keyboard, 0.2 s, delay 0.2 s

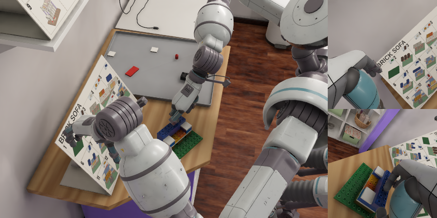R 72 1100 937, -10 99 13, -69 2 -72, 27, tips 24 25 133, 25 90 135, 9 56 85. L -189 880 629, 0 100 0, 87 0 -49, 119, tips 21 14 152, 30 -130 154, 6 -130 154. Base. Camera 1183, 0 75 66, 100 -1 0

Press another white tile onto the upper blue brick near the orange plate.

R> a26 w38 q2 middle 0 -1 1
